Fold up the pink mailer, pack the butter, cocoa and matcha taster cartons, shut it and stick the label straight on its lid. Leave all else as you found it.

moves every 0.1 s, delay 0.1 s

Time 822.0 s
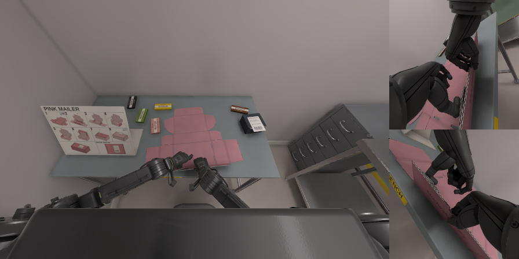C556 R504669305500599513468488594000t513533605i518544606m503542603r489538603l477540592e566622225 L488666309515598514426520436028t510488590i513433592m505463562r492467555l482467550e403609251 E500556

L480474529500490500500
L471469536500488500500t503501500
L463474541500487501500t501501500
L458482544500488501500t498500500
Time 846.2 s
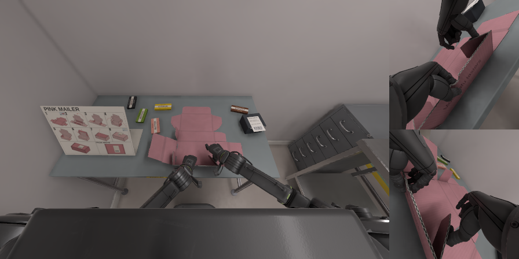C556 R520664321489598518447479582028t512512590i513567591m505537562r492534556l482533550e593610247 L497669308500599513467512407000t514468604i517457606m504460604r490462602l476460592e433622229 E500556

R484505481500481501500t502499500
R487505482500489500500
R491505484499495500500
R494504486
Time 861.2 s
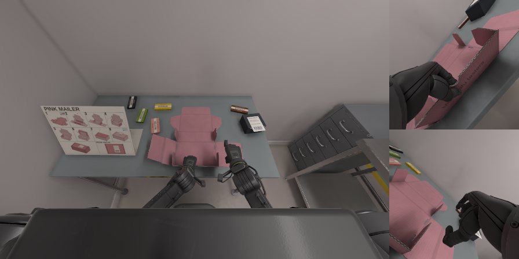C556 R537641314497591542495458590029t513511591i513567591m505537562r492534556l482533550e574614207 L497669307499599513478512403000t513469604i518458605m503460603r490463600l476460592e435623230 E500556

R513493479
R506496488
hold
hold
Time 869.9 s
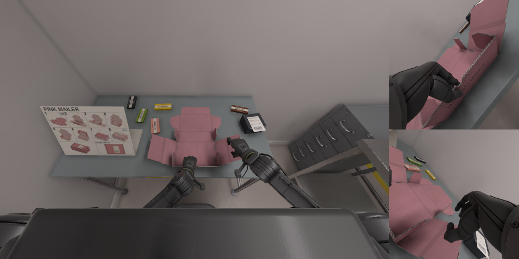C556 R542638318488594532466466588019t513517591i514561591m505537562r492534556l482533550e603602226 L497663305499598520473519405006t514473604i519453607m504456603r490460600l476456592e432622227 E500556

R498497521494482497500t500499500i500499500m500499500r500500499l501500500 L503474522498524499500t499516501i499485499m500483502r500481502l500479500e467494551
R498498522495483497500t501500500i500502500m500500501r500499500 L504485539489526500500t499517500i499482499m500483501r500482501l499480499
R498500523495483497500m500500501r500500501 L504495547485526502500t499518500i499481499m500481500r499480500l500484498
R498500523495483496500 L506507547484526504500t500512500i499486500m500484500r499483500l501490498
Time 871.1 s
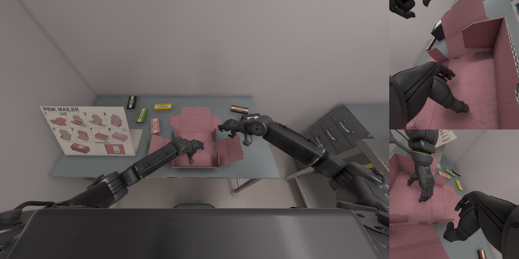C556 R539641341491599511418486555019t514518590i514561591m505537562r492534556l482533550e607589266 L503674328498600499422498437070t513502605i517420606m504420605r489420603l477420590e427614268 E500556

R489516529501483493500
R489517529502484494500
R490517529503484494500
R490517529503484494500
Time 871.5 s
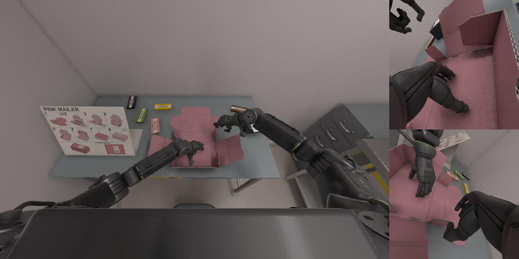C556 R536647351496599510408493538019t514518590i514561591m505537562r492534556l482533550e597592277 L503676328499600499422498437070t513502605i517420606m504420605r489420603l477420590e428615268 E500556

R490518527503485494500 L500500499
R491519522503487494500 L500504499
R493519517503490495500 L499509499
R496518510502494497500 L499510499
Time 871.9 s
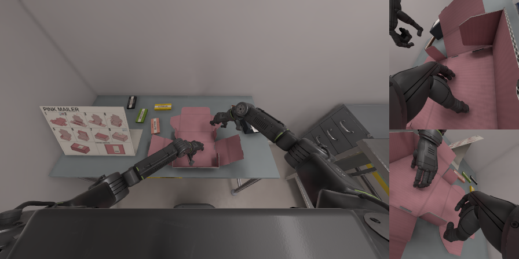C556 R534653360500599512402498521019t514518590i514561591m505537562r492534556l482533550e585592287 L503676327499600499422498437070t513502605i517420606m504420605r489420603l477420590e428615268 E500556

R498516504 L500508499
R499511500 Lm499498501
hold
L499507499
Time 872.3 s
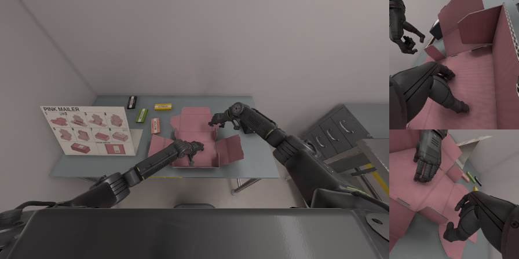C556 R533659364502599513401500516019t514518590i514561591m505537562r492534556l482533550e579594290 L503678328500600501422500437069t512502605i517420606m503421605r489420603l477420590e429615269 E500556

Li501499499
Lm500497501
hold
Lm500496501
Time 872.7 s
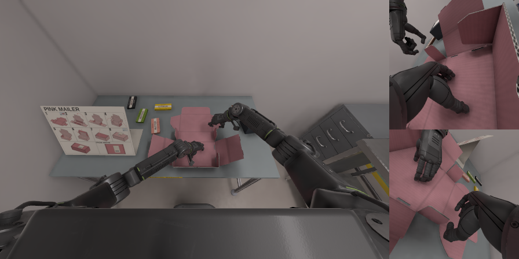C556 R533660364502599514401500516019t514518590i514561591m505537562r492534556l482533550e578594291 L503678329500600501422501437070t512503605i518419605m503421604r489420603l477420590e429615269 E500556

Lt500499500m500495502
R500499500
Lt500499499
Lm499494502
hold
Lt501498500m499493502
hold
Li500501501
R500502500t500505500i500495500 Lt500500501m500492502
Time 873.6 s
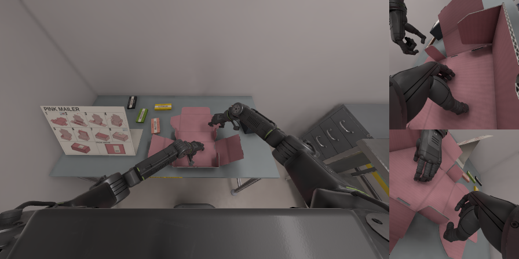C556 R533659364502599514401500516019t514518590i514561591m505537562r492534556l482533550e579594291 L503678329500600501422501437069t513501604i518419605m503421605r489420603l477420590e429615269 E500556

R500505500
R501510500i500495500
R501515499t500502500i500495500 Lm499491502
R501517499t500502500 Lt500501500
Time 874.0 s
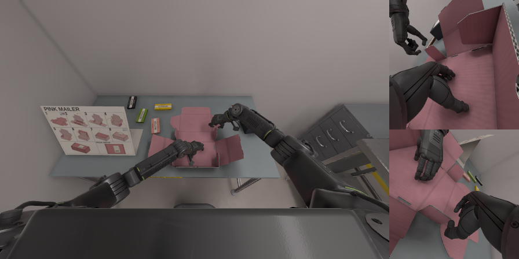C556 R533661364502599514401500516011t514522590i514555591m505536562r492534556l482533550e578594291 L503677329500600501422501437068t513501605i518420606m504421605r489420603l477420590e429615269 E500556

R500517499t500502500i500495500
R500515500t500503500i500495500 Lm499490501
R501513500t500503500i500495500
R500509500t500503500i500495500 Lm499489501
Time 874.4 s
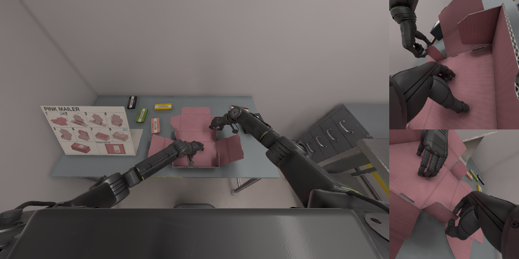C556 R533667364502599514401500516005t514526591i515549592m505536562r492534556l482533550e573596291 L503677329501600501422501437069t513502605i518420606m503421606r489420603l477420590e429615269 E500556

R501506500t500503500i501495500
Rt500503500i501495500 Lm499489500
R500501500t500504500i501496500 Lm499488500
Rt500501499i500499499
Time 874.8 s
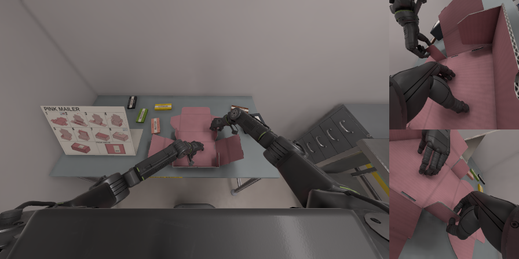C556 R533669364502599514401500516000t514528591i516544592m505536562r492534556l482533550e572596292 L503677329501600501422501437069t513502605i518420606m503421606r489420603l477420590e429615269 E500556

Rt501506496i501495496m500500498r500500498l500500499
R500499499t502512493i502490492m500500497l500500498
R500496496501500500500t502515491i502488491r500500497 Lm499488500
R501493492503500500500m500500497l501500498 Lm499487500
R501490487504500499500t503516491i503486490r500500498l501500498e528501486
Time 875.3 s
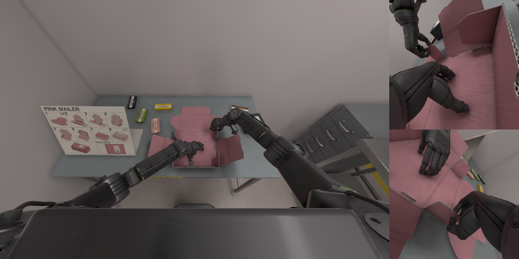C556 R533668363502599514401500516000t514530590i517542590m505537560r492534553l482533548e575597290 L503677328501600501422501437069t513501605i518420606m504420605r489420603l477420590e429615269 E500556

R501489482505500499500m500500497r500500498e532500483 Lt499501499
R500490477505500499500t502516491r500500498l500500498
R500492473505500500500m500500498r500500498l500500498 Lm499489500
R499495471506500500500m500500498r500500498 Lm498491500
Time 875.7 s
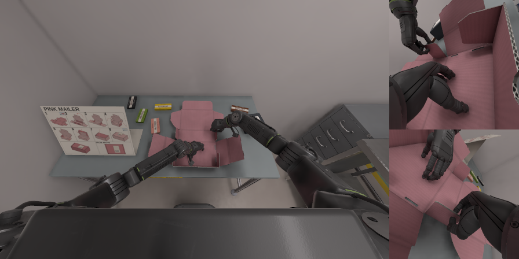C556 R533665358504598520401501516000t514530590i516542591m505538557r492534551l483533546e585597283 L503678328500600501422501437071t512502604i518420606m504416605r489420603l477420590e429615268 E500556

R499498470506500500500 Lt500501500
R498501469506500499500m500500498r500501498l500501499 Lm498494500
R499504470505499499500 Lt501501500i500500499m497495500
R499507471505499499500m500500498l500501499 Lm497496501
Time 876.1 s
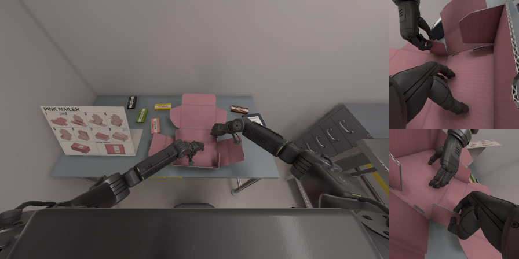C556 R532663350504596527401500516000t513531590i516542591m505538555r492534549l482533544e591597278 L503678328500600501422501437072t512502604i518419606m504415605r489420603l477420590e429615269 E500556

R499510473505499499500 Lm497497501
R499512475505500499500 Lm497498501
R499513479505500499500m500500499r499501499l500501499 Lt502501501m498499502
R500514483504500500500 Li500500501m498500502
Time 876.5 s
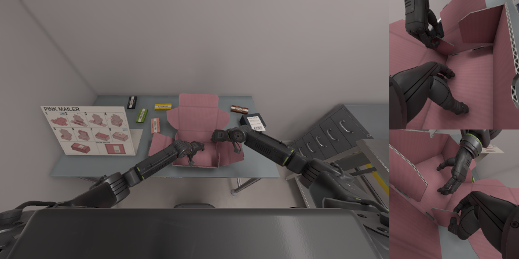C556 R532665341505594534401500516000t513531590i516542591m505538553r492534548l482534543e597599270 L503678329500600501422501437072t512502604i518420605m504415605r489420603l477420590e429615269 E500556

R500513487503500500500 Lm498500502
R500511490 Lm498501501
R500508495501500499500 Lt501496501i500503501m499501501
Lt501486501i500508500m500504500
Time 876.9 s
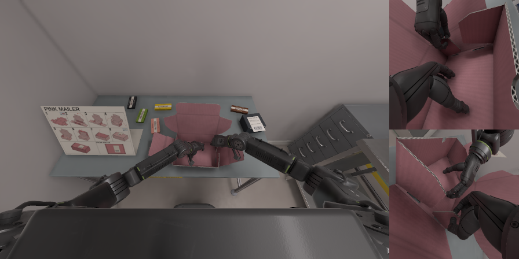C556 R532668337505593537401499516000t513530590i516542591m505538553r491535547l482535543e597600268 L503678329500600501422501437073t512503605i518419606m503415605r489420603l477420590e429615270 E500556

R500504499 Lt501476500i500513500m500507500
Lt501471499i499515500m500509500
L498507499t501475499i499511501
Lt501485499i500506500
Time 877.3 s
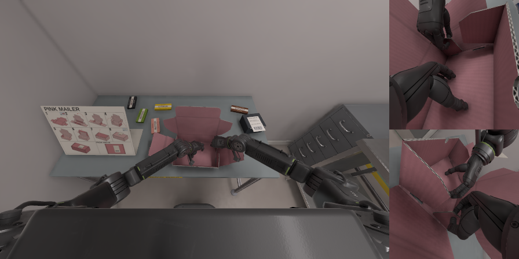C556 R532669336506592538401500516000t513530590i516542591m505538553r491535547l482535543e597600267 L503677329499600500422500437060t512495606i518425606m504420605r489420603l477420590e429615270 E500556

L498506499t501493499i500502500
L497496498t501502501i500498501m500497501r500497500l499497499
L496482497500498500500t500513500i500494501m500491501r500493500l499494497
L496462496500497500500t500522498i500487499m500488500r500491500l500494497
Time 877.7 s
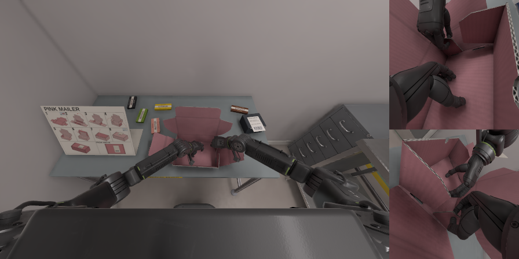C556 R531669336506592538401500516000t514530590i516542591m505538553r491535547l482535543e597600266 L503677328499600499422499437051t513488605i518425606m504423605r489419603l477419589e429615270 E500556

L494445495500495500500t500519497i500488497m500490499l500495497
L486439493500493500500i500492498
Rt504515492i504485488r500501500 L476442491500491500500t500504499m500498500
R500502500 L461456488500489500500
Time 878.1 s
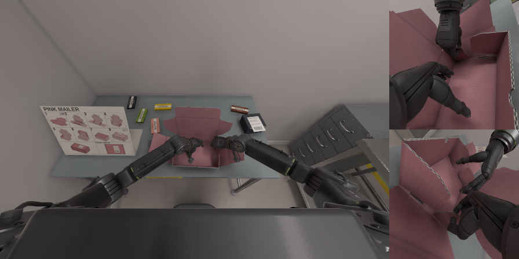C556 R532669336506592538401500516000t514530590i516542591m505538553r491535547l482535543e597600266 L501662327499600499426499433081t513509604i518412604m504411605r489410603l477414587e424614268 E500556

L447471486501487499500
L438483485501485499500
L434489484501484499500
L433491484501484499500
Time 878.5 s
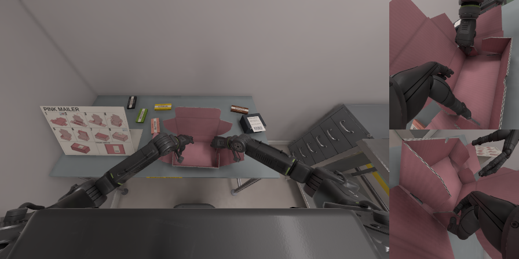C556 R531669336506592538401500516000t514530590i516542591m505538553r491536547l482535543e597600266 L486650323500600501436501423081t513511603i518411604m504410605r489410603l477415587e411611260 E500556

L433492483502484499500
L434492483502484499500e453467464
L434492483502484499500
L433493484502483500500
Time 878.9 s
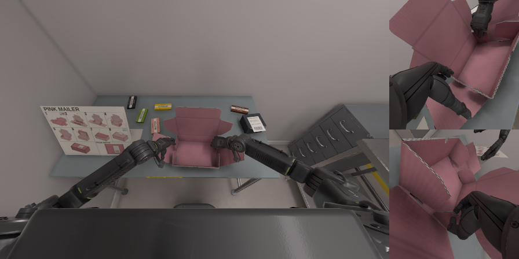C556 R532669336506592538401500516000t514530590i516542591m505538553r491536547l482535543e598600266 L461647318502600503453504412081t513511603i518411604m504410605r489410603l477415587e391600245 E500556

L433496486501482500500
L435505489501479500500
L440516493501478500500
L457534496501482501500
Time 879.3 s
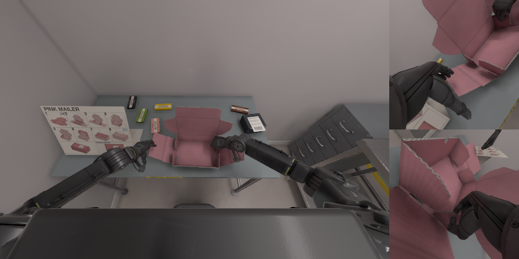C556 R532669336506592538401500516000t514530590i516542591m505538553r491536547l482535543e598600266 L439647314502600505474505404081t513511603i518411604m504410605r489410603l477415587e381588235 E500556

L477546498500488501500
L497539498500498501500
L510521498500506501500
L518498499500511501500
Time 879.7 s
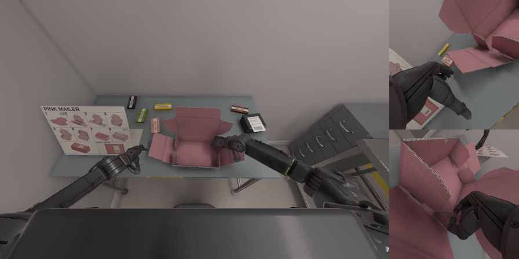C556 R532669336506592538401500516000t514530590i516542591m505538553r491536547l482535543e598600266 L431658314501600505485505401081t513511603i518411604m504410605r489410603l477415587e384592231 E500556

L522482500500512500500
L526475499500513500500
L529473499500513500500
L531476499500513500500
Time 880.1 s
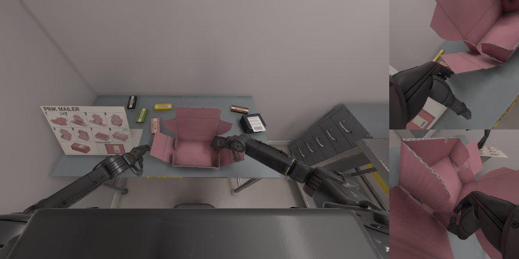C556 R532669336506592538401500516000t514530590i516542591m505538553r491536547l482535543e598600266 L438656313501600505473505404081t513511603i517411604m504410605r489410603l477415587e384592234 E500556

L534478499500513500500
L536482500500513499500
L537486500500512499500
L537490499501509499500i501500500
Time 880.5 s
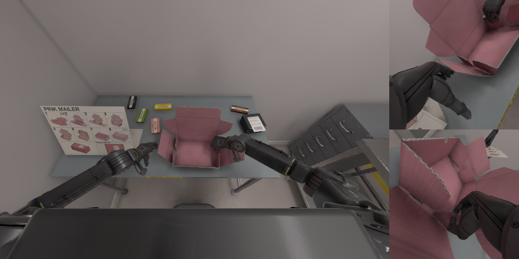C556 R532669336506592538401500516000t514530590i516542591m505538553r491536547l482535543e598600266 L450648313502600505457505410081t513511603i517411604m504410605r489410603l477415587e385593241 E500556

L537494498503505498500
L536498497506502497500
Rt504515493i504485487 L535502496509501495500
L533507496510500495500
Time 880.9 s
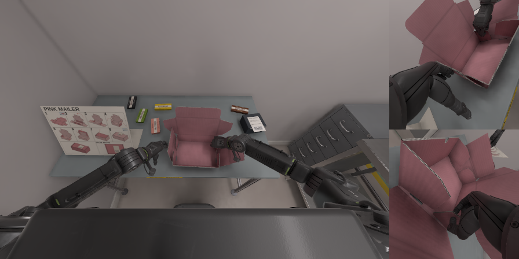C556 R532669336506592538401500516000t514530590i516542591m505538553r491536547l482535543e598600266 L461646313504600508452509413081t513511603i518411604m504410605r489410603l477415587e390599242 E500556

L532513496510500494500
L530519497510500494500
L528524497510500494500
L524529498510500495500
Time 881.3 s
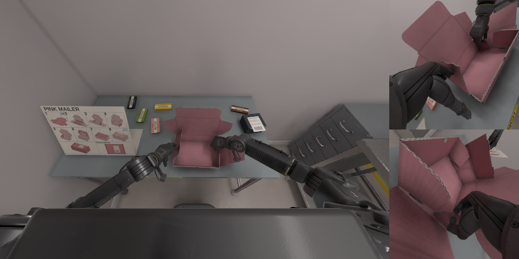C556 R532669336506592538401500516000t514530590i516542591m505538553r491536547l482535543e598600266 L471649312510598519453522414081t513511603i517412605m504410605r489410603l477415587e398607236 E500556

L519531498510500495500
L512523498i502498499
L506513498
hold
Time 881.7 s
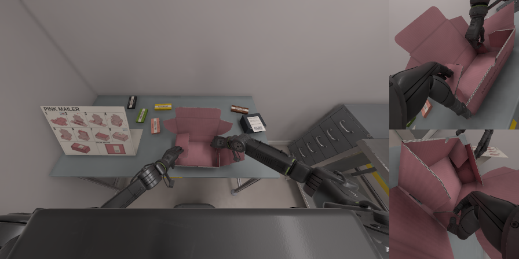C556 R532669336506592538401500516000t514530590i516542591m505538553r491536547l482535543e597600266 L478659312516594530455534417081t513511603i517410604m503410605r489410603l477415587e407613229 E500556

L501503499i502500500
hold
Li502501501
L502502499500499500500t500495501i501511502m500506500r500506500l500505503
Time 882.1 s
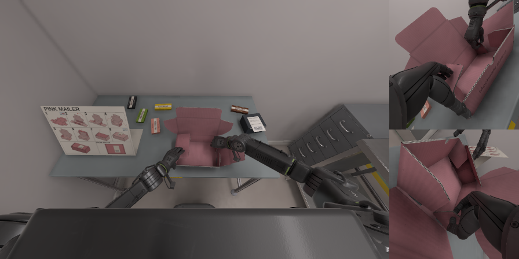C556 R532669336506592538401500516000t514530590i516542591m505538553r491536547l482535543e598600266 L478659312517594531455535418081t513511603i517409603m503409605r489410603l477415587e408613228 E500556

L505502499502496499500t500489501i501514502m500512500r500511500
L506502500504495498500t500488501i501515502m500513501r500510499l500505502
L503502500504498498500t500494500i501510501m501512500r500509499l500504502
L500502502505501498500t500501500i501509501m501506500r500504500
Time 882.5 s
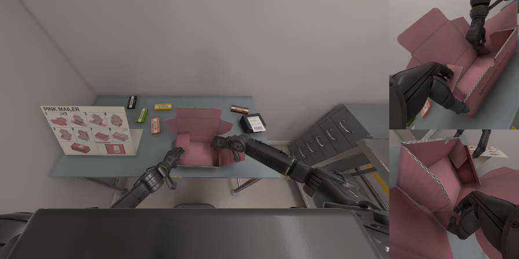C556 R532669336506592538401500516000t514530590i516542591m505538553r491536547l482535543e598600266 L479659312517592534459538417073t513502604i517416604m503417605r489420602l477421590e411614225 E500556

L498502503505503498500i500507501m501505500r500503500
L497502504505504498500t500494501i500504501m500500501r500503500l500502501
L496501505503505499500t500487501i500506501m500500501
L496500505501506500500t500483501i500507501m500501500
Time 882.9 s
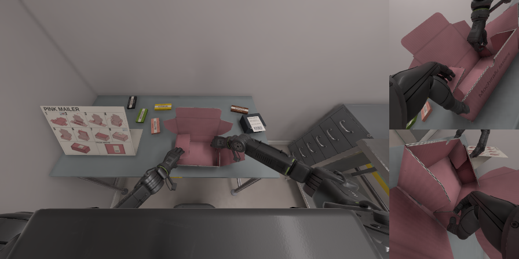C556 R532669336506592538401500516000t514530590i516542591m505538553r491536547l482535543e597600266 L479660314521589540458545421066t513501605i518422605m503423605r489426602l477424591e411614224 E500556

L496500505500506500500t500487500
L497500504500506500500t500490499i499507500m500503499r500502500l500501500
L498500504500506500500t500492499i500507500m500503500r500503500l500503500
L499501502500505500500t500495499i500507500m500504500r500505500l500504500
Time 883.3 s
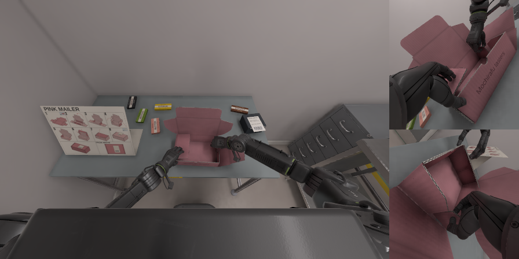C556 R532669336506592538401500516000t514530590i516542591m505538553r491536547l482535543e597600266 L479660315524589539453546425050t514488605i517426606m503425605r489427602l478427592e407612229 E500556

Lm500504500r500506500l499504499
L500503500499503501500t499499500i500506500r500505500l499502499
L501505501498503501500m500502500r500504500l499502498
L501507501497503502500t499500500i500504500
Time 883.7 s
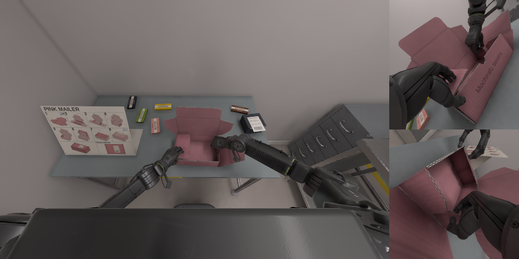C556 R532669336506592538401500516000t514530590i516542591m505538553r491536547l482535543e597600266 L479660316526589538450546426045t514487604i518428606m504429605r489433602l477433593e405612231 E500556

L501508500497503502500t499501500
L500508500497503502500
Ri504485486 L500508500497503502500t499501500
L500507500497502502500t499500500m500502500r500502500l500501500
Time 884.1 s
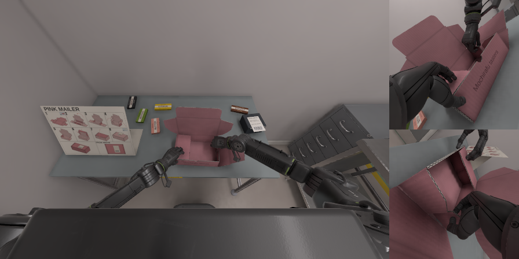C556 R532669336506592538401500516000t514530590i516542591m505538553r491536547l482535543e597600266 L479662316525590535447543427044t514488605i518432606m504430605r489435602l477434591e403611235 E500556

Lr500500501
Lm500501500
Ll500501500
hold
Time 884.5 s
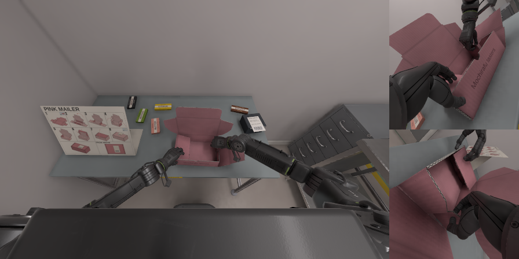C556 R532669336506592538401500516000t514530590i516542591m505538553r491536547l482535543e597600266 L479663316524592532445540427044t513488605i518432606m504431605r489434602l477435591e402610237 E500556

hold
L501500501497505502500t500501500i500499500m500499500r500499500l500499500
L501500502494509504500t499505500i500495500m500495500r500494500l500494501
L499499503491511507500t500510500i500491500m500491500r500490500l500488499
L497499503490511509500t499510500i500490500m500491500l500488498
